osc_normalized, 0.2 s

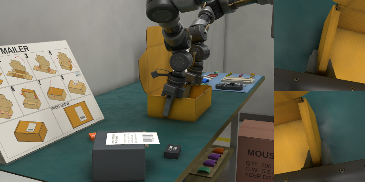R 483 -192 34, 26 -3 -97, -4 -100 2, 10. L 492 58 26, 26 -1 -97, -4 -100 0, 11. Base. Camera 86 1289 379, 39 -90 -20, -92 -39 -1

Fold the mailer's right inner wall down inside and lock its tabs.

[0.001, 0.000, 0.004, -0.010, 0.001, -0.001, 1.00, 0.000, 0.002, 0.001, 0.000, -0.009, -0.002, 0.87, 0.000, 0.000, 0.000]
